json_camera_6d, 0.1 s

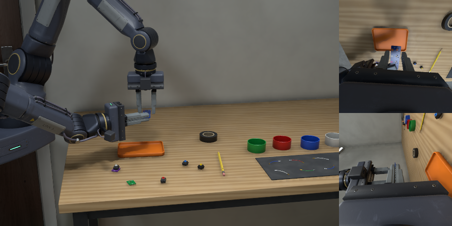R -77 13 1434, 90 -15 41, 1 95 32, 1. L -72 -10 1471, 1 95 32, 100 -2 1, 32. Camera 1413, -1 -95 -33
{"right": {"position": [-0.077, 0.013, 1.434], "rotation": [0.437, 0.286, -0.853, 0.006, 0.947, 0.321], "gripper": 0.001}, "left": {"position": [-0.072, -0.010, 1.471], "rotation": [-0.018, -0.324, 0.946, 1.000, -0.016, 0.014], "gripper": 0.032}}

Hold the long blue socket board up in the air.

{"right": {"position": [-0.077, 0.013, 1.433], "rotation": [0.437, 0.285, -0.853, 0.007, 0.948, 0.320], "gripper": 0.000}, "left": {"position": [-0.072, -0.010, 1.471], "rotation": [-0.019, -0.324, 0.946, 1.000, -0.019, 0.013], "gripper": 0.038}}
